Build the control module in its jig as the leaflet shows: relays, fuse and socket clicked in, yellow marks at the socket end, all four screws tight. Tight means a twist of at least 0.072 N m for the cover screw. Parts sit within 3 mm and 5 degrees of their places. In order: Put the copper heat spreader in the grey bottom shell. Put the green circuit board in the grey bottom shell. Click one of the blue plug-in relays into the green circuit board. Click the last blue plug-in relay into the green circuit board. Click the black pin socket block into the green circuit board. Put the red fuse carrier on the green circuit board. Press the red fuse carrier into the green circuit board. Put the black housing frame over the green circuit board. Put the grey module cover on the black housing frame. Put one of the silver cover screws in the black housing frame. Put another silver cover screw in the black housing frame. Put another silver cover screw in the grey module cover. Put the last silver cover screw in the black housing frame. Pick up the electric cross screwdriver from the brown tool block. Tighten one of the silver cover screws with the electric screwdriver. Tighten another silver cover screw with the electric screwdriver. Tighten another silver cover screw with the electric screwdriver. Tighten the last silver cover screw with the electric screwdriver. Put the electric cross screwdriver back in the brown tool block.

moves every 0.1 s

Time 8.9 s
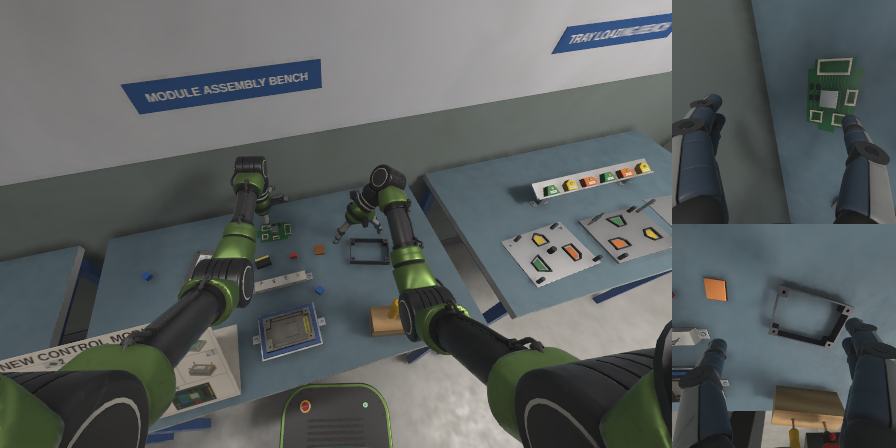C555 R515690375500600500594500533126t500425646i512574647m488574647e545643295 L439694405499588548502548412126t500575645i512426647m488426647e441633307

hold
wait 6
R491506499500501501500t500501500i500499500m500499500 Lt500498500i500502500m500502500
R480512499t500510500i500490500m500490500 Lt500490500i500510500m500510500
R466521500499503503500t500512500i500488500m500488500 Lt500488500i500512500m500512500
R457527501499505504500t500511499i500489499m500489499 Lt500494501i500502501m500502501
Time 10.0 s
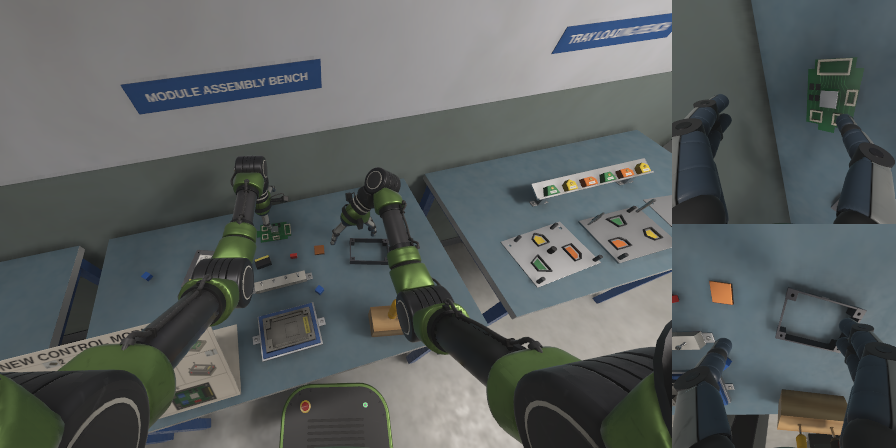C555 R512692375499600500595501532119t500431646i512567647m488567647e543643295 L439694405499588548502548412119t500569646i512433647m488433647e441633307

R451531501498506506500t500510499i500490499m500490499 Lt500481502i500514502m500514502
R449533501499507507500t500511500i500489500m500489500 Lt500498500i500502500m500502500
R449534501499506507500t500512500i500488500m500488500 Lt500482501i500515501m500515501
R452534501499506506500t500512500i500487499m500487499 Lt500506498i500497498m500497498
R462532500499504504500t500512495i500488494m500488494 Lt500493500i500505500m500505500
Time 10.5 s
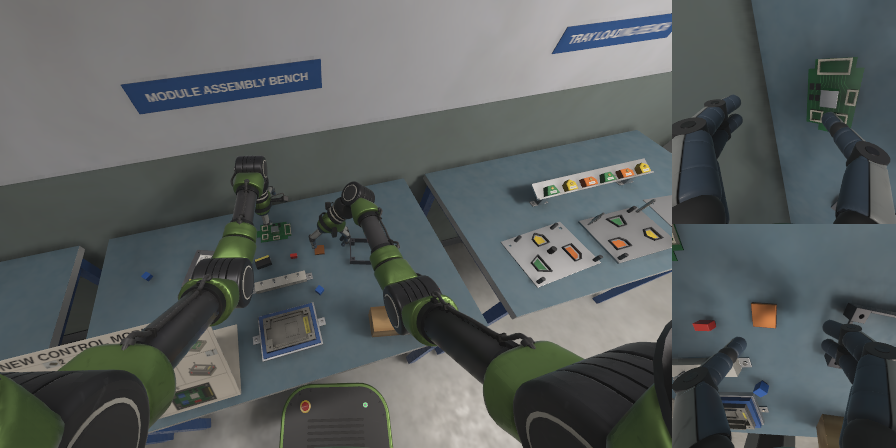C555 R490707376490599497597510524080t500450645i512548646m488548646e537639299 L439694405499588548502548412090t500552647i512445648m488445648e441633307

R474527500500503503500t500512490i500487489m500487489 Lt500510498i500494498m500494498
R486518499t500513485i500488486m500488486
Rt500509493i500496497m500496497 Li500495499m500495499
Rt500513496i500492498m500492498
Rt500503497i500497497m500497497
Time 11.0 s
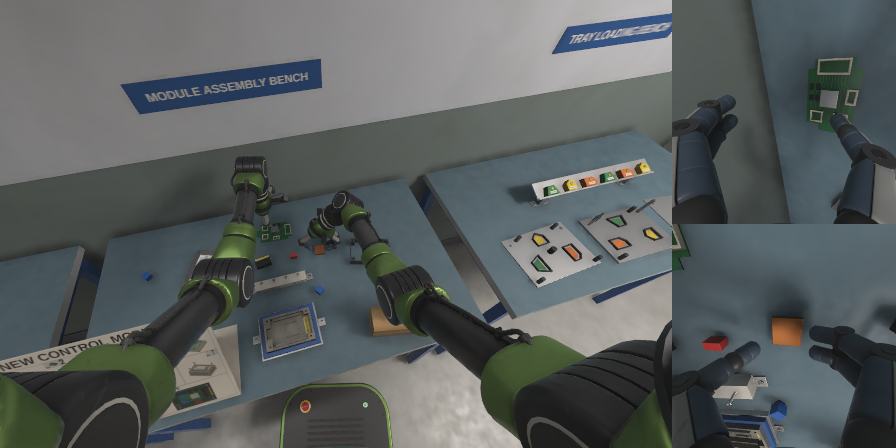C555 R483714376488599497597512521047t500469633i512532636m488532636e533636302 L439694405499588548502548412105t500562646i512440647m488440647e441633307

Rt500508496i500493496m500493496
Rt500496497i500503496m500503496
Rt500498499i500501498m500501498
Rt500496500i500502499m500502499
hold
hold
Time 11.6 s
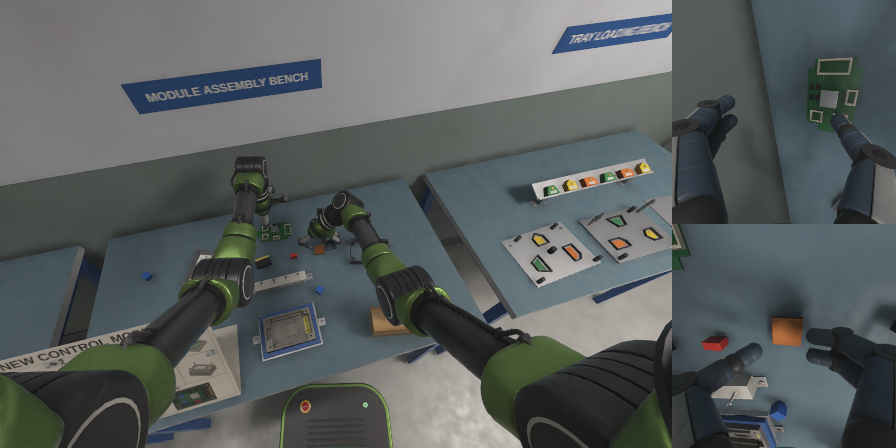C555 R483714376488599497597513521043t500469630i512530631m488530631e533636302 L439694405499588548502548412105t500562646i512440647m488440647e441633307

hold
hold
L501498497
hold
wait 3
R501500500500503500500
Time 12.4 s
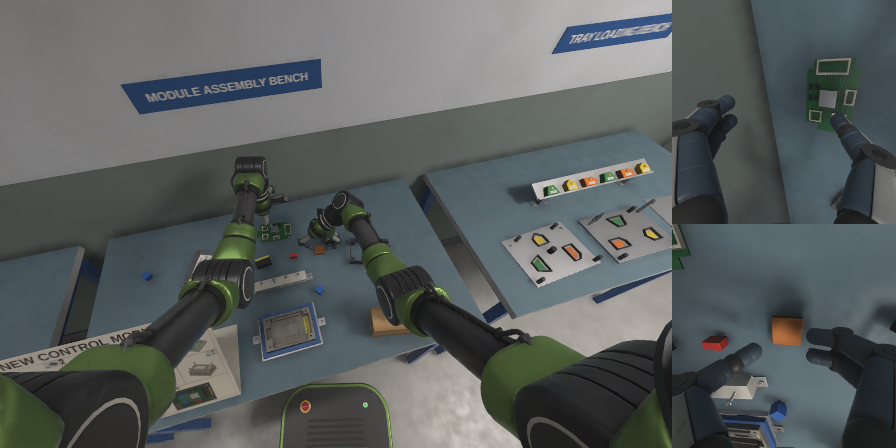C555 R483714376488599497597513521043t500469630i512530631m488530631e533636302 L439693405499588548502548412105t500562646i512440647m488440647e441633307

R502502501500507500500
R502503502500510500500
R502504501500509500500
R502505500500506500500
R501507499
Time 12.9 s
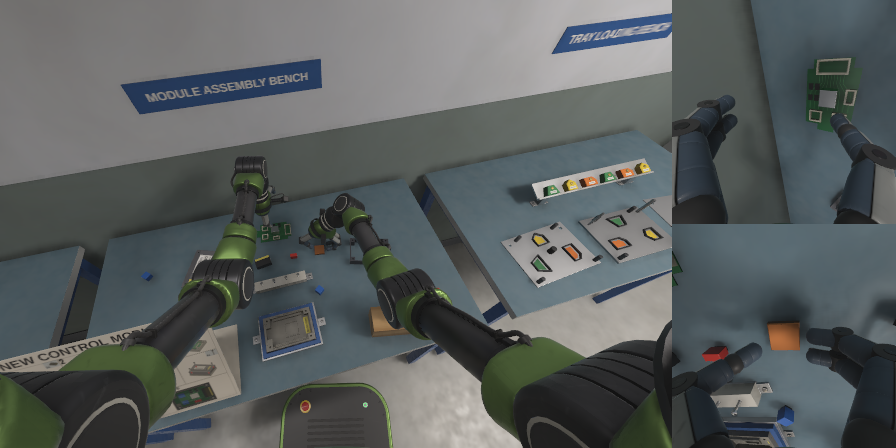C555 R483716377488599498599512511043t500469630i512530631m488530631e534637301 L439693405499588548502548412105t500562646i512440647m488440647e441633307

R501507499
R501506499
R501505499
R501505499
R500506499
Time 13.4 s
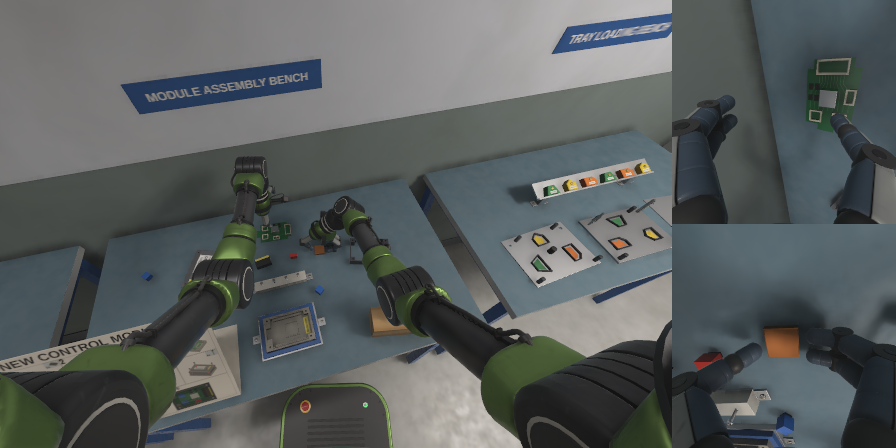C555 R483719377488599498599512510043t500469630i512530631m488530631e534637302 L439693405499588548502548412105t500562646i512440647m488440647e441633307

R500506498
R500505498
R501505498
R501499499
hold
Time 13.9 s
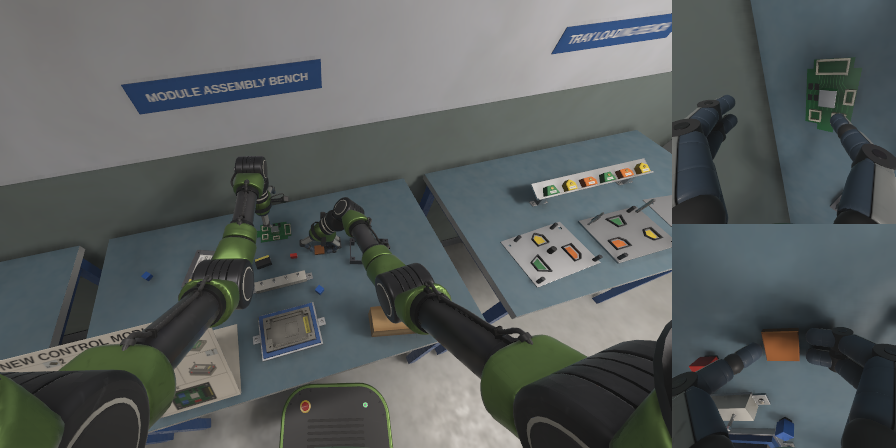C555 R483721378488599499599512510043t500469630i512529630m488529630e533636304 L439693405499588548502548412105t500562646i512440647m488440647e441633307

Ri500501501m500501501
hold
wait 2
Rt500503500i500498500m500498500
Rt500505500i500495500m500495500
Rt500505500
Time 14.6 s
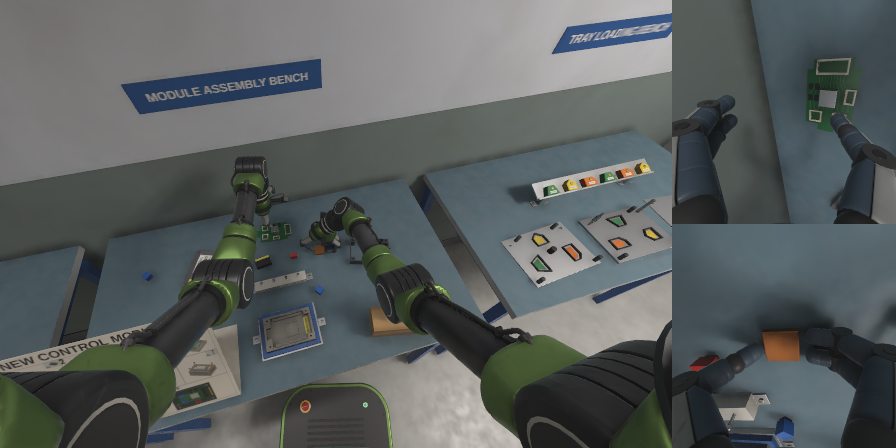C555 R483720377488599498599512510039t500472630i512528630m488528630e533636303 L439693405499588548502548412105t500562646i512440647m488440647e441633307

Rt500505500i500495500m500495500
Rt500505500i500495500m500495500
Rt500499500i500495500m500495500
Rt500498500i500495500m500495500
Rt500503499i500499500m500499500
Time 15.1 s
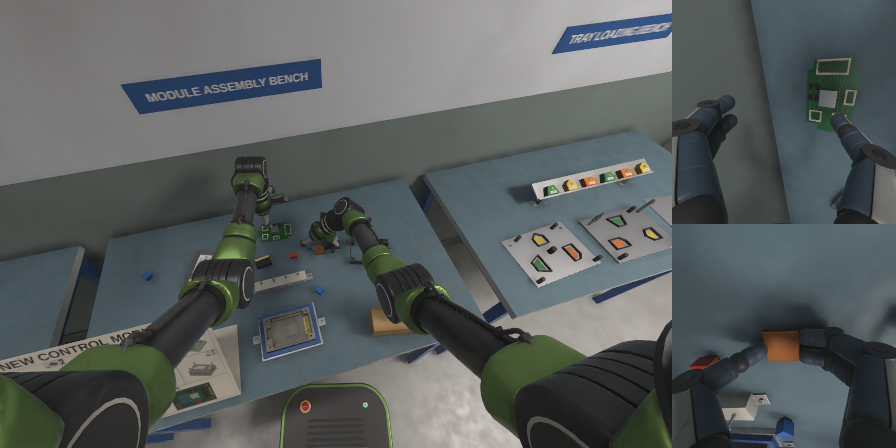C555 R483720377488599498599512510030t500474630i512522631m488522631e533636303 L439693405499588548502548412105t500562646i512440647m488440647e441633307

R500500498t500507498i500500499m500500499
hold
R500501498i500498499m500498499
Ri500497499m500497499
Rt500503499
Rt500504499i500496499m500496499
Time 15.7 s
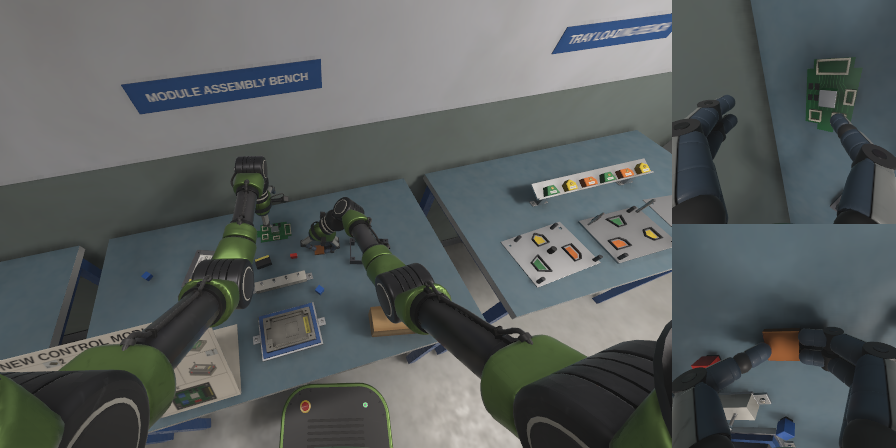C555 R483720378487599499599513510026t500479628i512522630m488522630e533636303 L439693405499588548502548412105t500562646i512440647m488440647e441633307

Rt500505498
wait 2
R501485498
R500472494
R496458481500499500500
R491456463500498501500
R487466445500496501500
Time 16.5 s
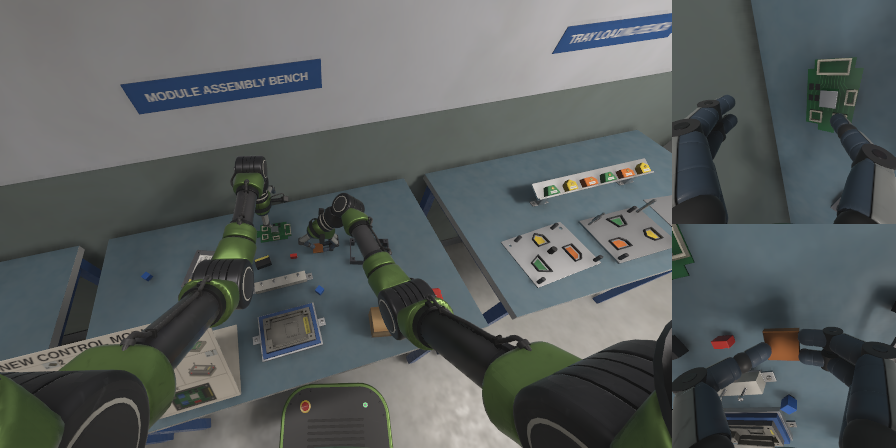C555 R482710372487599498599513511026t500479628i512522630m488522630e535642294 L439694405499588548502548412105t500562646i512440647m488440647e441633306

R484479434499496501500
R483490429499495501500
R482496428499495502500
R482499428499494502500
R482500427499494502500
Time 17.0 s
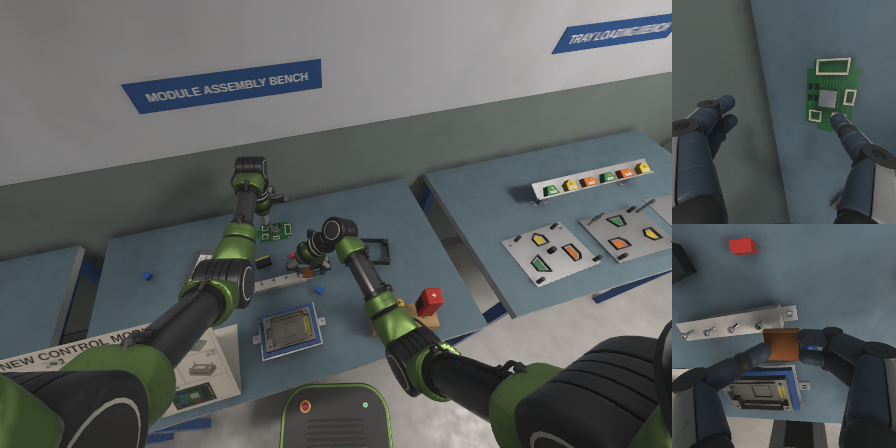C555 R475705345486599497597515517026t500479628i512522630m488522630e539653272 L439694405499588548502548412105t500562646i512440647m488440647e441633307

R482500427499494502500
R482500427499495502500
R482503428499496502500
R483508432499496501500
R487516446499497501500
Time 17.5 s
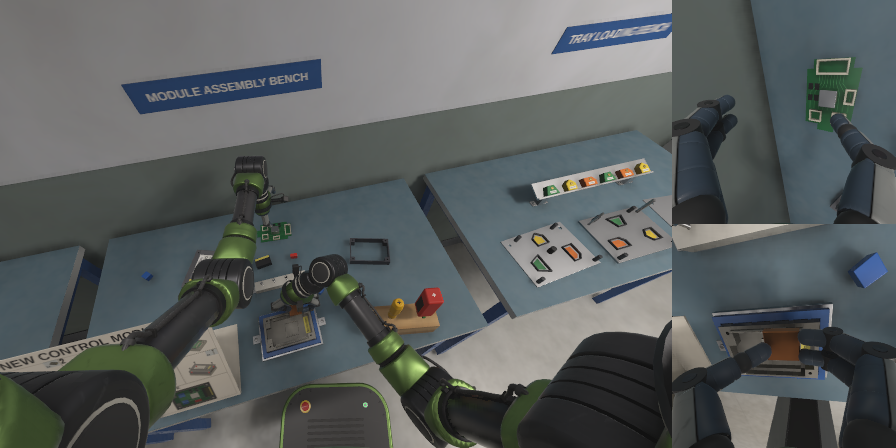C555 R467706316484599496596517524026t500479628i512522630m488522630e546657255 L439693405499588548502548412105t500562646i512440647m488440647e441633308

R492522463
R496518481500499501500
R499511492
R500503497
hold
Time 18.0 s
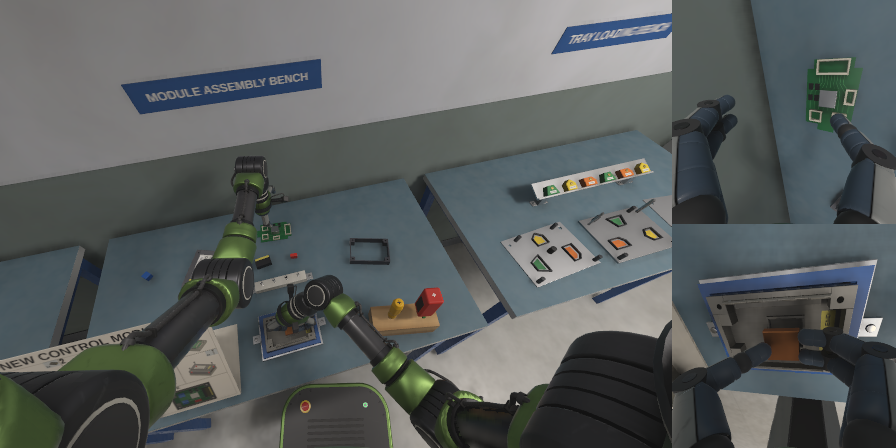C555 R464712307483599495595517526026t500479628i512522630m488522630e549657250 L439694405499588548502548412105t500562646i512440647m488440647e441633308

hold
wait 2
R500500500
R500502501501501499500
R500503502
R500505501
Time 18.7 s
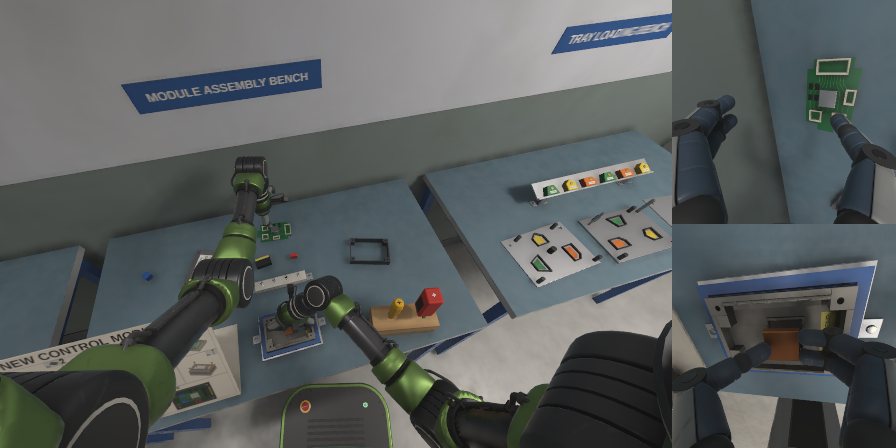C555 R464713307484599496595517525026t500479628i512522630m488522630e549657250 L439694405499588548502548412105t500562646i512440647m488440647e441633308

R501505500
R501506499500500499500
R501506499
R500506499
R500506499
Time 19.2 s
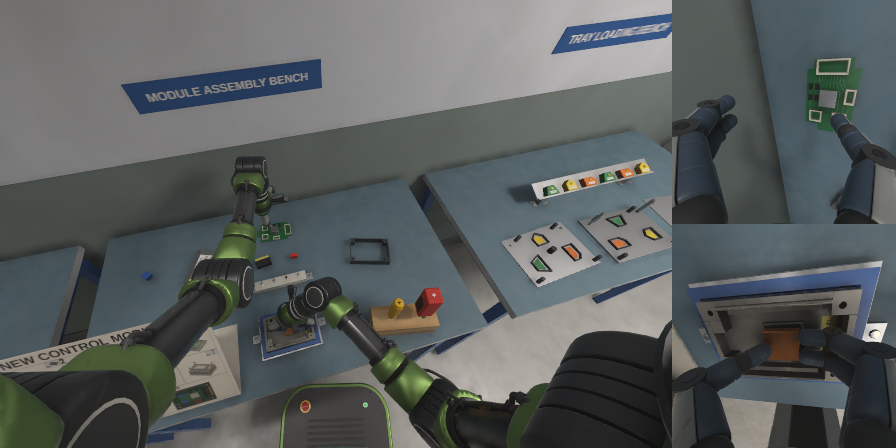C555 R464715307485599496595516525026t500479628i512522630m488522630e548657251 L439693405499588548502548412105t500562646i512440647m488440647e441633308

R501506499
R501505499
R500499499
R500499499
hold
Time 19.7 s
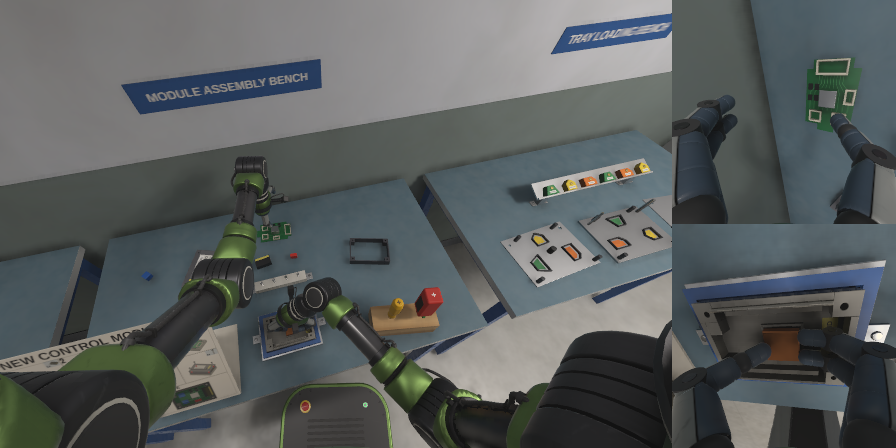C555 R464716308485599496596515525026t500479629i512521630m488521630e548657251 L439693406499588548502548412105t500562646i512440647m488440647e441633308

hold
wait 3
Rt500502499i500499499m500499499
Rt500499500i500501500m500501500
Rt500498500i500502500m500502500
Rt500496500i500503500m500503500
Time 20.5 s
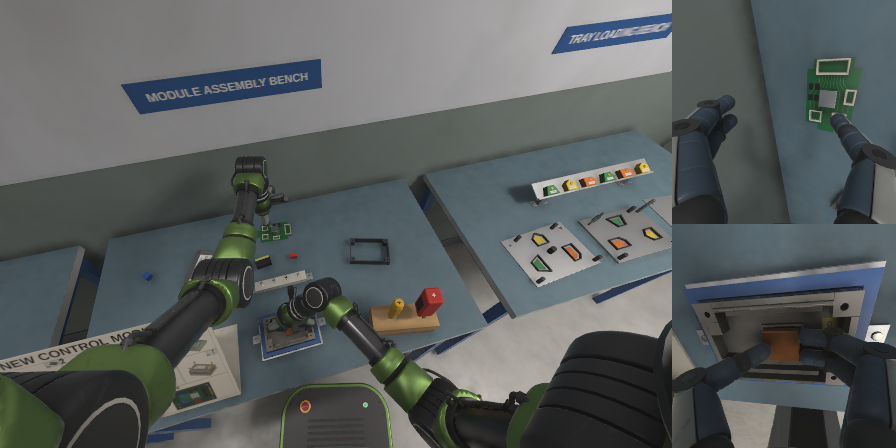C555 R464716307485599496596515525028t500478628i512523630m488523630e548657251 L439693405499588548502548412105t500562646i512440647m488440647e441633308

Rt500495500i500504500m500504500
hold
hold
R501499499i500502500m500502500
R501494499
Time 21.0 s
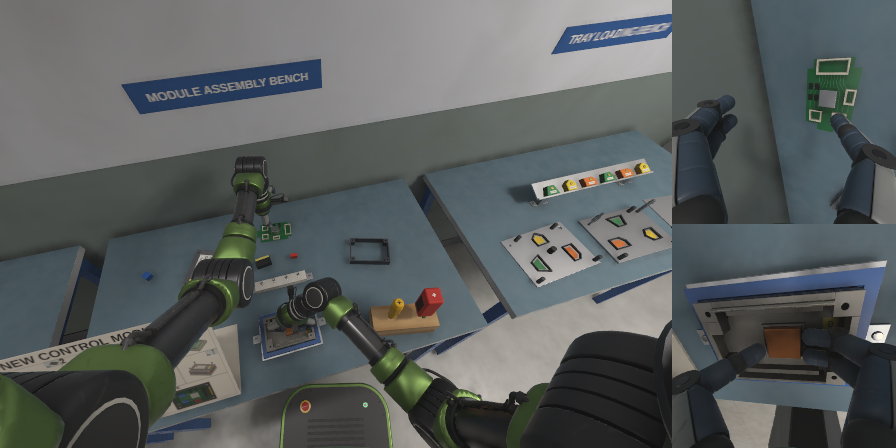C555 R464716307485599496596515525036t500473629i512526630m488526630e548657251 L439693405499588548502548412105t500562646i512440647m488440647e441633308

R501488499i500502500
R501480499
R501475499i500500501
R501474499t500499501
R501477499m500500501
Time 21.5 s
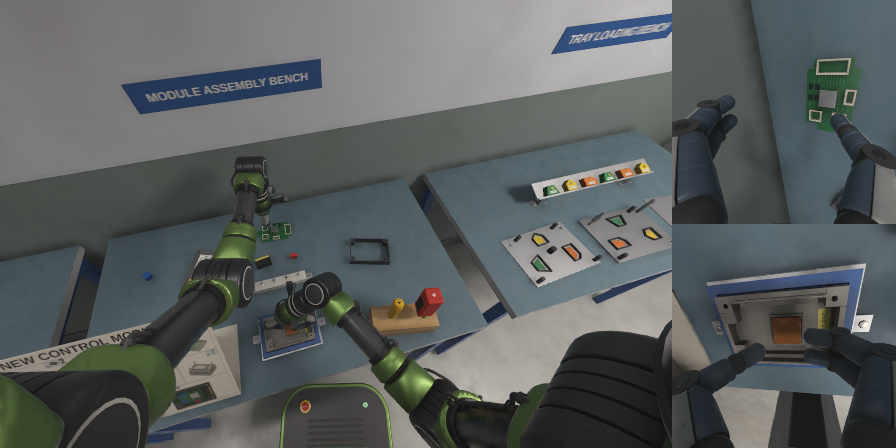C555 R464708307485599496596516525038t500473629i512527631m488527630e549657250 L439693405499588548502548412105t500562646i512440647m488440647e441633308

R500485499
R500492499
hold
hold
hold
R509494506502498500500 L501502497498493496500t500493500i500506500m500506500
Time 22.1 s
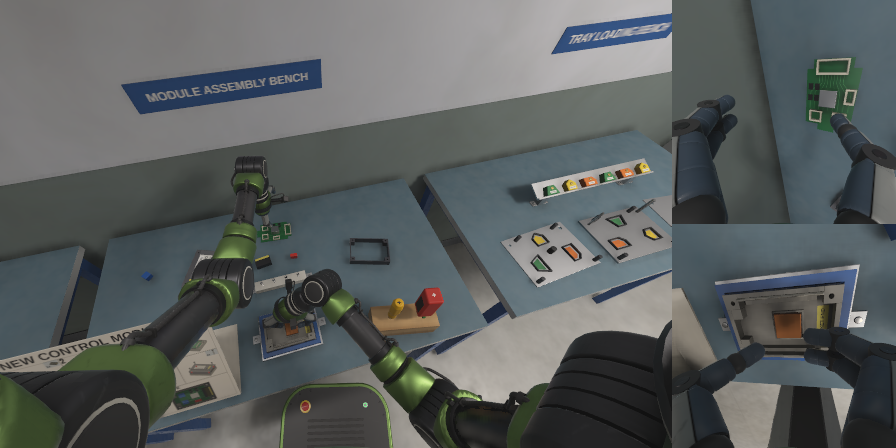C555 R464705307485599496595515525038t500472629i512527631m488527631e548657251 L439694405499588548502548412105t500562646i512440647m488440647e441633308

R518489514504495501500 L501505495495484492500t500488500i500512500m500512500
R532487526509487501500 L501508494492474487500t500488500i500512500m500512500
R541488534514480500500 L501510493490467485500t500488500i500512500m500512500
R548490539520473498500 L501510493489463484500t500488500i500512500m500512500
R549491539523470497500 L501509494488460484500t500488500i500512500m500512500
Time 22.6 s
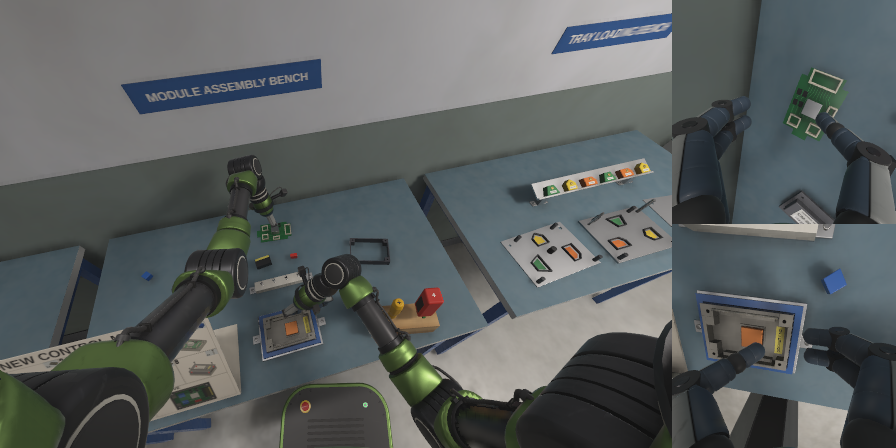C555 R476701318484598507589511545038t500472629i512527631m488527631e549657251 L439697403499593538539535415072t500545646i512456647m488456647e438629311

R548493538524467495500 L502508494488459485500t500488500i500512500m500512500
R546493537525467493500 L501508494488459486500t500488500i500512500m500512500
R545493536525467491500 L501508493488459488500t500496500i500503500m500503500
R545493536525468489500 L501508494488458490500t500482495i500514497m500514497
R546494537525468487500 L501508494488458491500t500498500i500502500m500502500
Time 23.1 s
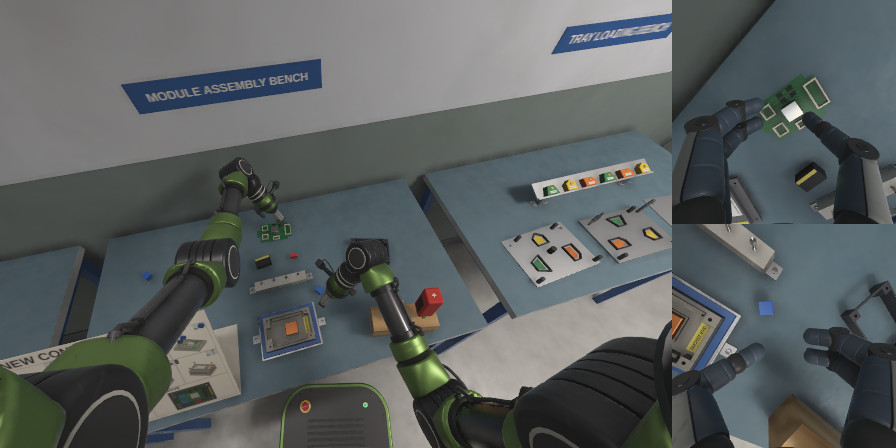C555 R497698336483592536555479581038t500472629i512527631m488527631e550657251 L440701401499598519588510454035t500525644i512473646m488473646e434625314

R548494539525469486500 L501509494489457493500t500485496i500513498m500513498
R550494540523472485500 L501510493489457494500t500504502i500499501m500499501
R550493540521476485500 L502512493489459496500
R543494535516483488500 L502513493491466497500
R534495528511489492500 L502515494493475499500
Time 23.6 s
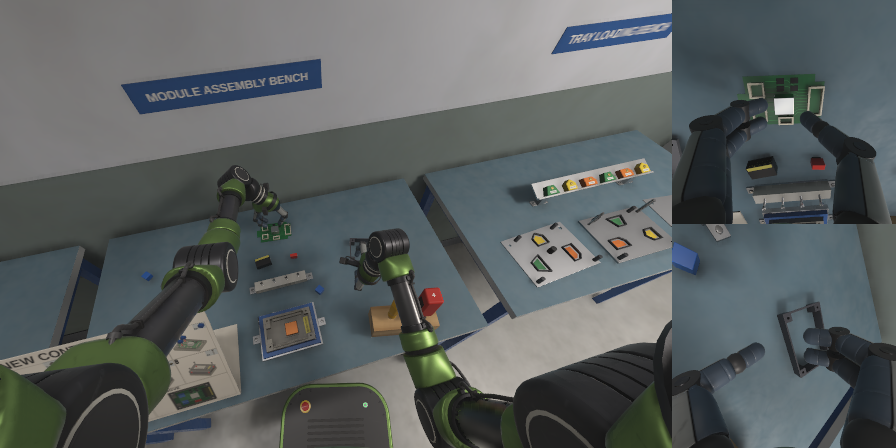C555 R516695352482581555519448583038t500472629i512527631m488527631e551657253 L440707399500600503600500508036t500527645i512474646m488474646e433627313

R521497517506494495500 L501512495496485499500
R511498508 Lt500501500
hold
R501499500
hold
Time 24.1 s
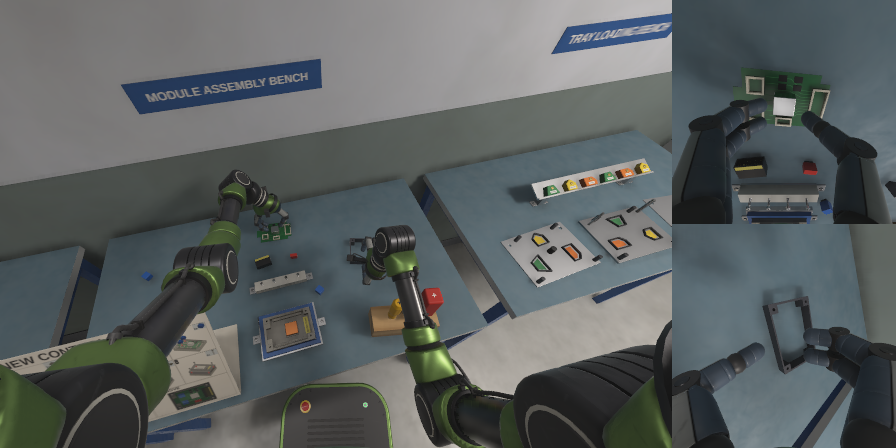C555 R520695356483580558514444582038t500472629i512527631m488527631e551657255 L440709398500600500598500518038t500528646i512473646m488473646e433628312

hold
hold
L500505500
L500512501
L500517501
L500516499
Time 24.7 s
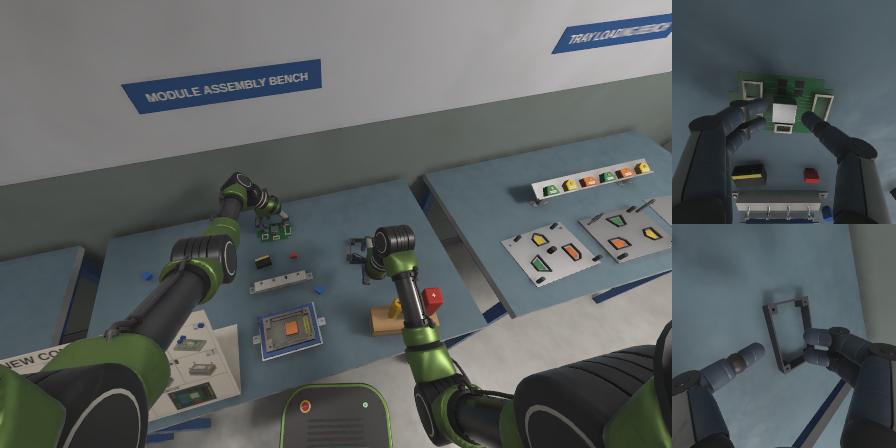C555 R520695356483580558514444582038t500472629i512527631m488527631e550657255 L440713398500600500598500518038t500528646i512473646m488473646e433624316

L500510498
hold
L500500498501500501500
hold
hold
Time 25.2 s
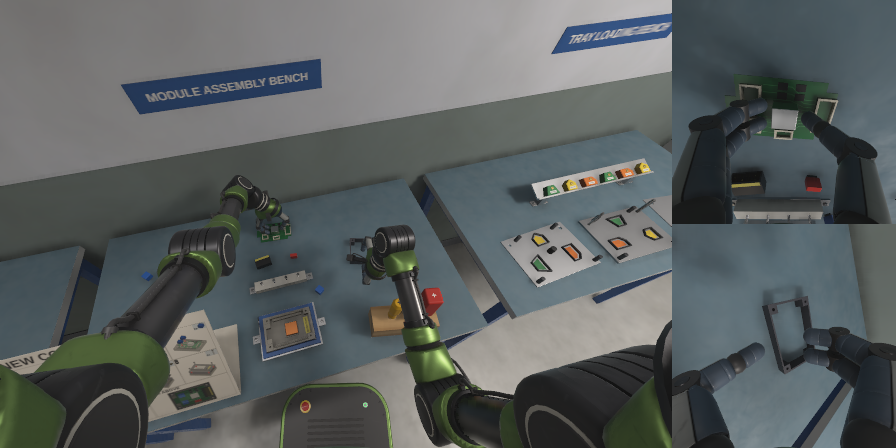C555 R520695356483580558514444582038t500472629i512527631m488527631e550657255 L440716399500600501598500518038t500528646i512473646m488474646e432621318

hold
hold
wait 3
L500498496m500499501
hold
hold
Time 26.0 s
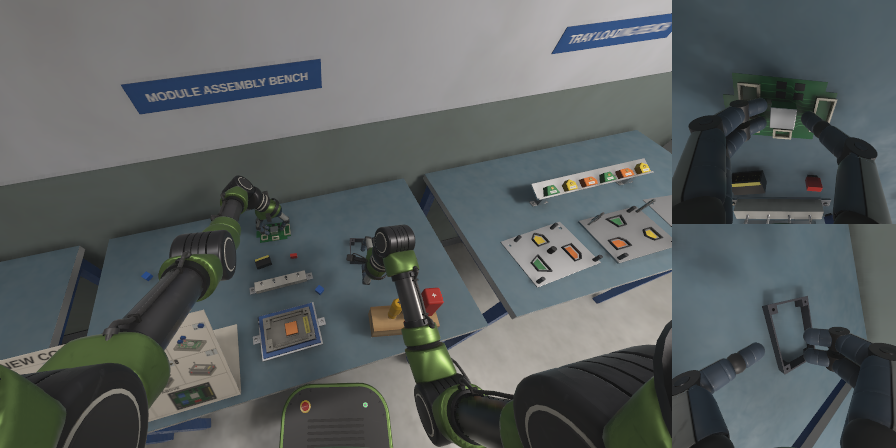C555 R520695356483580558514444582038t500472629i512527631m488527631e550657255 L440716398499600500598500518038t500528646i512473646m488473647e433622317

L501498498m500499500
hold
Lm500500499
Lt500495500i500504500m500506500
Lm500505500
Lt500495500i500505500m500505500
Lt500495500i500504500m500506500
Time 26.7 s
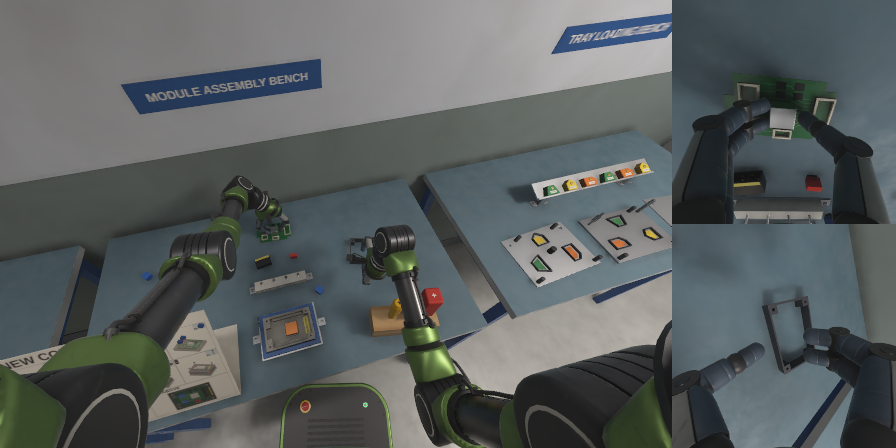C555 R520695356483580558514444582038t500472629i512527631m488527631e551657255 L440716398500600500598500518030t500523646i512477646m488477647e433622317

Lt500495500i500504500
Lt500498500i500505500m500505500
L500499498t500497499i500502500m500503499
Lt500491496i500506498m500507497
Lt500484494i500510497m500511496
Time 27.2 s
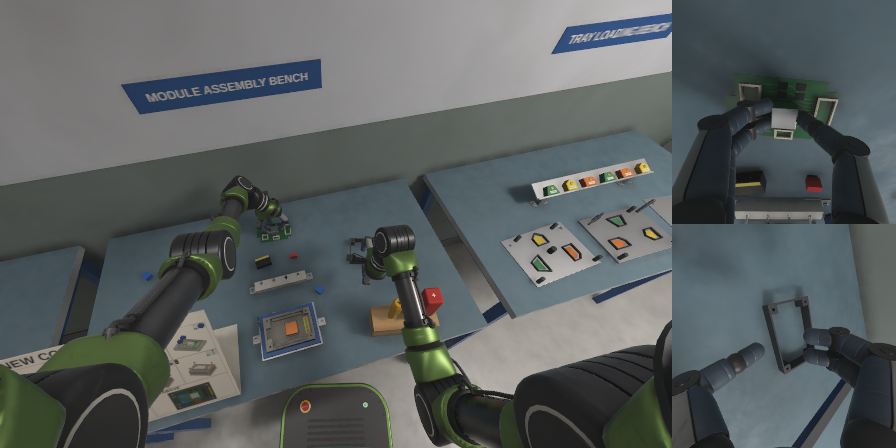C555 R520695356483580558514444582038t500472629i512527631m488527631e550657255 L440716398500600501598500518024t500521645i512480647m488480647e433622317

Lt500483494i500511496m500513496
Lt500484494i500512496m500513496
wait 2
L505488496
L511478491
L524472481
L537473470
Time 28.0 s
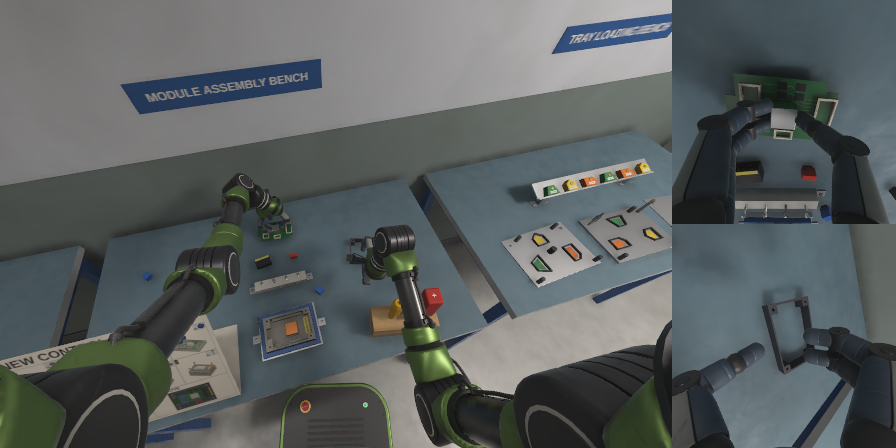C555 R520695355483580558514444582038t500472629i512527631m488527631e551657254 L443711396500600501598500518023t500520645i512480646m488480647e435630310

L548479462500499500500
L552483458
L551488454499498500500
L546490451
L537492445499498500500
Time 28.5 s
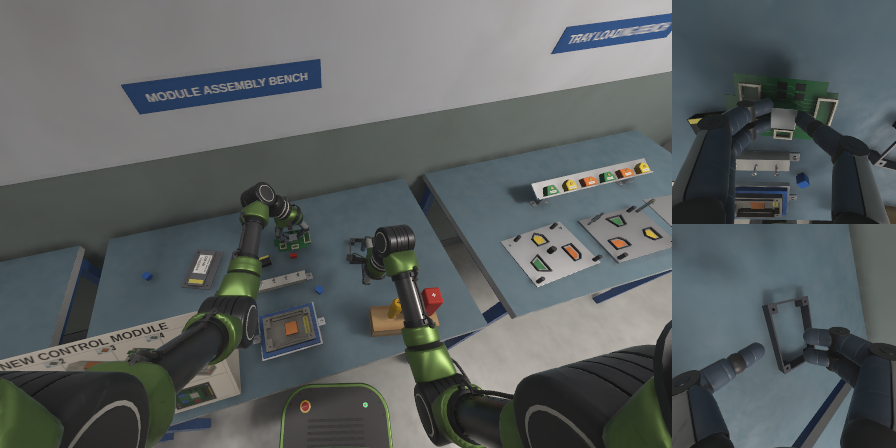C555 R520695356483580558514444582038t500472629i512527631m488527631e550657255 L462704380499600501598501519023t500520645i512480646m488480647e443646290

L528492440500498499500
L517493435500498499500
L508494433500498499500
L500496432499498500500
L495497432499498500500
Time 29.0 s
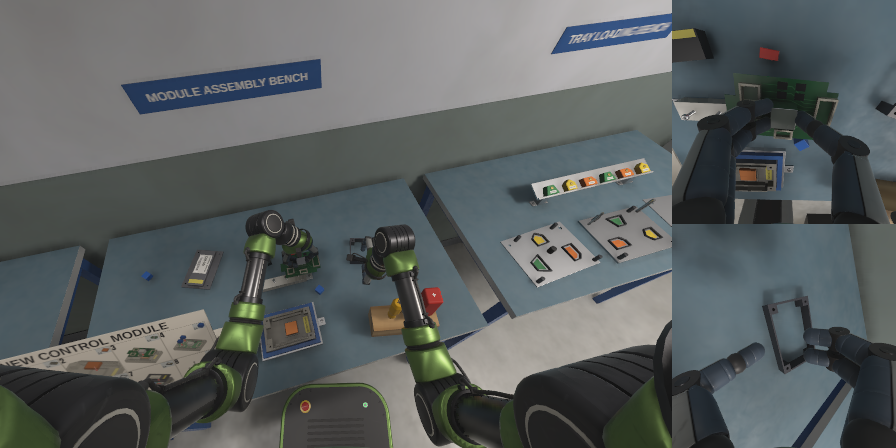C555 R520695356483580558514444582038t500472629i512527631m488527631e550657255 L469701354500600501598500522023t500520645i512480646m488480647e444655264

L493497432499498500500
L492497432
L492497432500498500500
L491498432
L491501433
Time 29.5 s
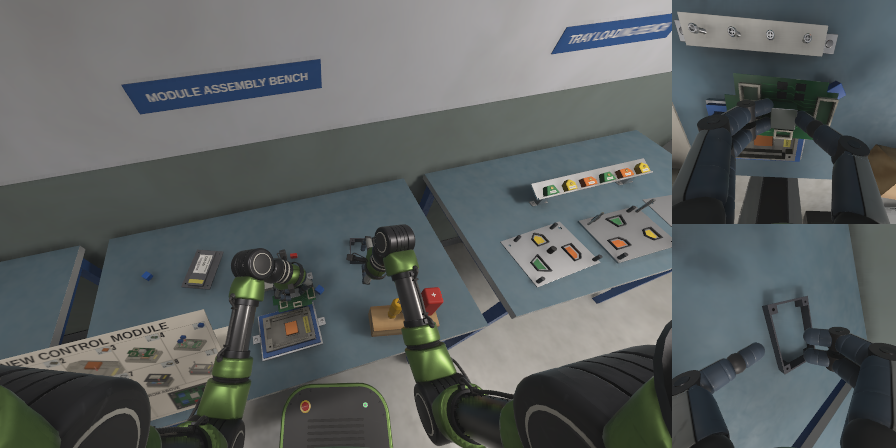C555 R520695356483580558514444582038t500472629i512527631m488527631e550657255 L466700329500600501597500524023t500520645i512480646m488480647e441657237

L492505436499499500500
L494511449
L496516465
L498514481
hold
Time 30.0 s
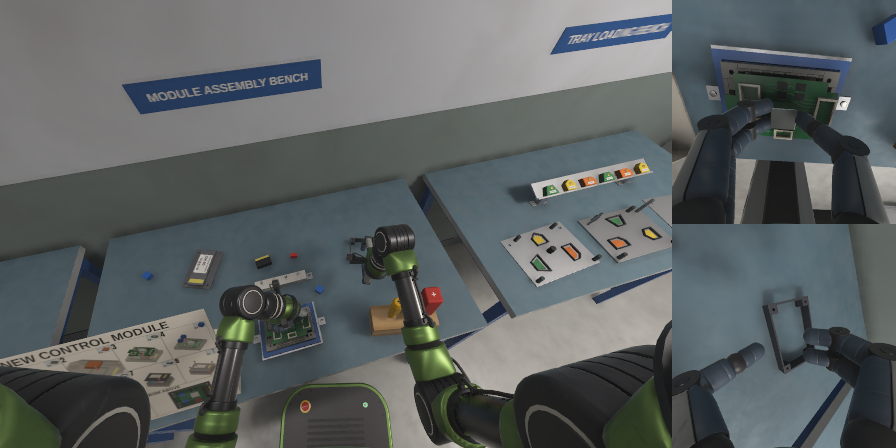C555 R520695357483580558514444582038t500472629i512527631m488527631e550657256 L463705308500600500597500526023t500520645i512480646m488480647e440654218

hold
hold
hold
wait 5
L500500500
L500500501
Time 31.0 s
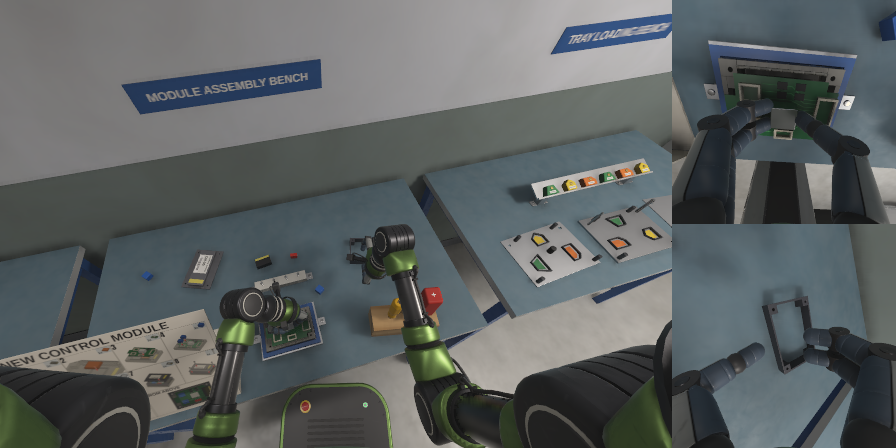C555 R520695356483580558514444582038t500472629i512527631m488527631e550657256 L463705307500600500597500526023t500520645i512480646m488480647e440653217

Lt500486495i500513495m500514495
L500500500
hold
hold
L500501500
L500502501500499501500
